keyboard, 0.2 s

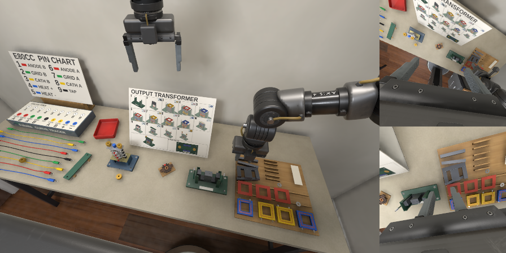R 210 568 341, 4 99 11, 98 -1 -19, 38. L -92 235 439, 0 100 0, 100 0 4, 110. Base. Camera 734, 0 74 67, 100 0 0

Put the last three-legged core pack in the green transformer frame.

R> d15 f29 i11 q1 l3
